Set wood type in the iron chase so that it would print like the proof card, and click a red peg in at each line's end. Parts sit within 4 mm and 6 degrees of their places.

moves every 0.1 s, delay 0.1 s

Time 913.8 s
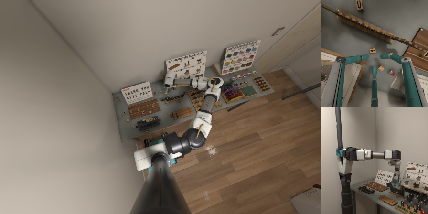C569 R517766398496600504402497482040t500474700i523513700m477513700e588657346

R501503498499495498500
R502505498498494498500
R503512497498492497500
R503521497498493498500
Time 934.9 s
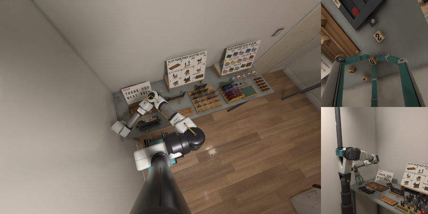C569 R411780312493595530424515436035t500473699i515509699m477513699e489682337

R501478492
hold
hold
Ri501500500
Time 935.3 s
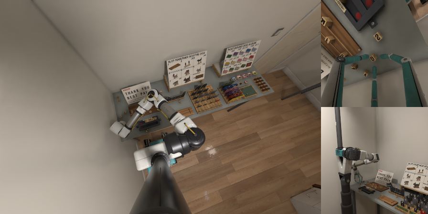C569 R412774310493595530425515436040t500474699i522513699m477513699e488678338

hold
hold
R499498502491500498500
R498498506482500496500
R497499510475501495500
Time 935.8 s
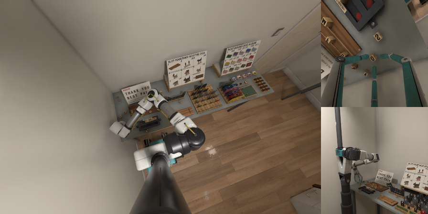C569 R412774310494596528425514436040t500474699i523513700m477513699e489678339

R497501510475501495500
R498501507482500497500
hold
R499500499496500500500
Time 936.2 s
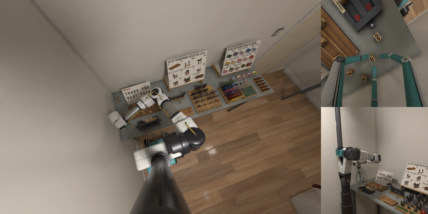C569 R411774311499600506424503435040t500474699i523513700m477513699e495679342

hold
hold
hold
R500505500500499500500
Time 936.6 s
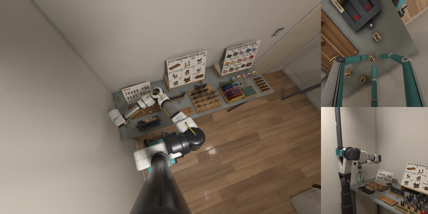C569 R411775311499600500424499434040t500474699i523513700m477513699e495680342

R500512501500498499500
R500517500
R499517499t500502500i497499500m502499500
R499513499t500507500i492496500m507496500
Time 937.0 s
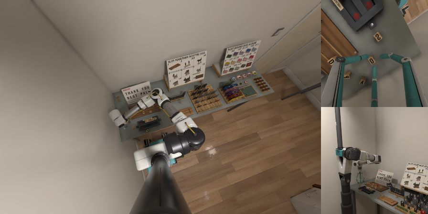C569 R411777311500600499425499433040t500474699i523513700m477513699e495681341

R500509499t500511500i490495500m510495500
R500505499t500501500i497498499m502499500
Rt500504499i494496498m506496498
hold
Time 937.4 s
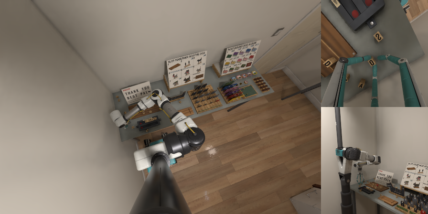C569 R411781311500600499426500433026t500480699i515509699m483511700e495684340

Rt500506499i494497499m506496498
Rm505495498
Rt500505499
hold
Rm505494499
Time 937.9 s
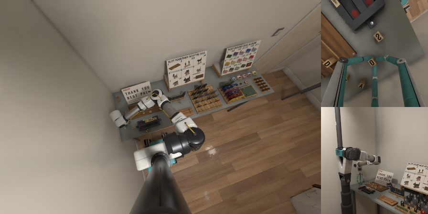C569 R411782311500600499426500433019t500482699i509505698m485511699e495684340

R500492499500502500500
R500479499500504500500
R507468500500514500500e509484511
R519464500500528500500
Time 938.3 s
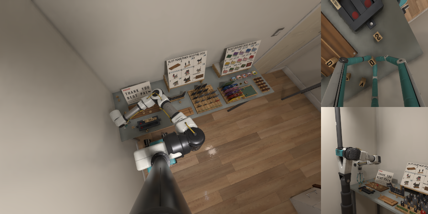C569 R411778311500600499424499435019t500482699i509505698m485511699e495683341

R535468502500541500500
R549477504500550500500m504493498
R560486505500555499500
R567494505500557499500
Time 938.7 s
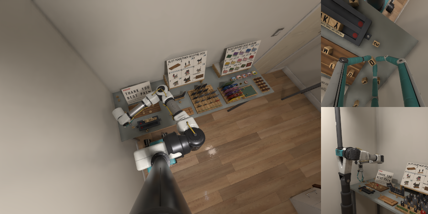C569 R423769312499600500403499474019t500482699i509505698m485511699e504680347

R568499505500558499500e565514515
R566503505500558499500
R557508504500553499500
R543513502499544499500
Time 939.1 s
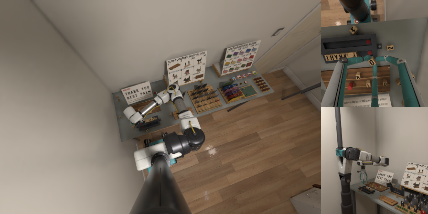C569 R444769314499600500407499537019t500482699i509505698m485511699e524684352

R527514501500531499500
R514510500500518499500
R505505499
hold
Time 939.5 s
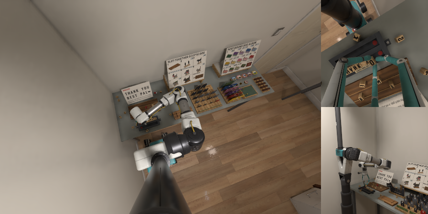C569 R452773315500600500425500566019t500482699i509505698m485511699e535690351

hold
hold
R498499499500502500500
R497499499500505500500
R497503499
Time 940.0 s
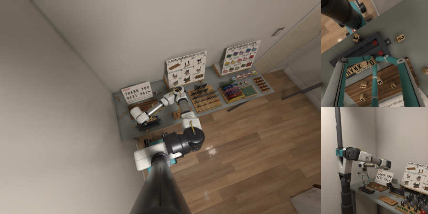C569 R453773315500600500426500567019t500482699i509505698m485511699e536691351

R498507499
R499510499
R499510499
R500509499
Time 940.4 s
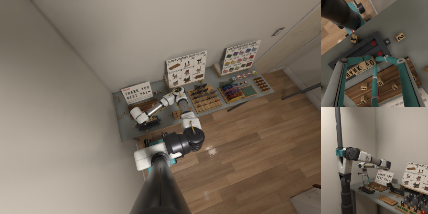C569 R452775315500600499428500570019t500482699i509505698m485511699e536692350

R500508499
R501507499
R502507499
R503505500m504492498
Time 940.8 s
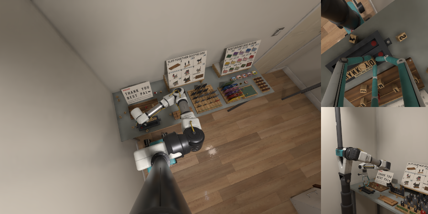C569 R452778315500600500429500570019t500482699i509505698m485511699e536694350

R503503500
hold
R501500499
hold
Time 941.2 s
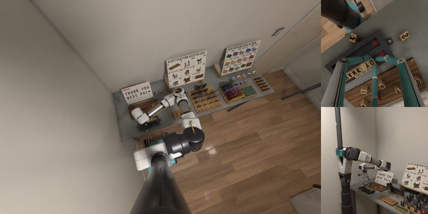C569 R453779316500600500429500570019t500481699i509505698m485510699e537694349

hold
Rt500502500m502496499
R499498498t500499500m500499500
Ri501501500m499500500
R499496498t500498500i502501500m498501500
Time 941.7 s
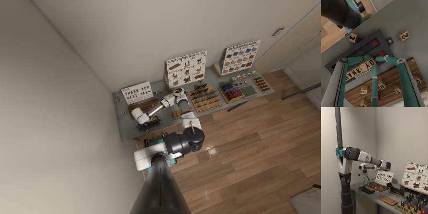C569 R453779316500600500429500570020t500481700i509505698m484511699e538694349

R500489499t500498500i503502500m498501500
R503481501t500497500i503502500m497501500
R514477508501502499500t500494500i510505501m495502500e515484508
R528478516502504498500t500496500i510505501e527481508
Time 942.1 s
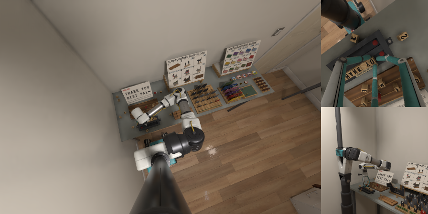C569 R454777315500600500428500570026t500478699i512507698m482512700e538693350

R544483525504507497500i508505501e543480507
R556487531505509496500i504502501
R564491535505510496500i502501501
R567494537505510495500
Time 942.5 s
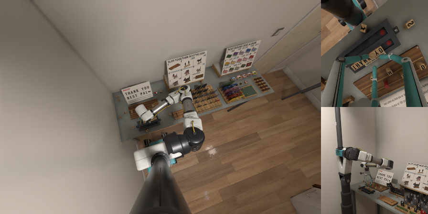C569 R466771323502600503433499574039t500474699i521513699m478514700e549688352

R568496538505510495500
R567497538506510495500e564480489
R567498538506510496500
R567499538507510496500
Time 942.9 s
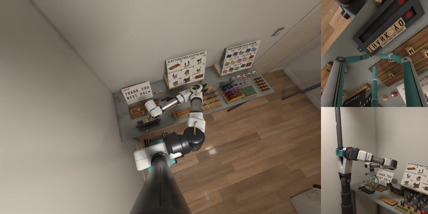C569 R487770336507599508442498581039t500474699i523513699m478514700e570683350

R568500538507510496500
R568500538507510496500
R568500538507510496500e554483471
R568500538507510496500e550482470
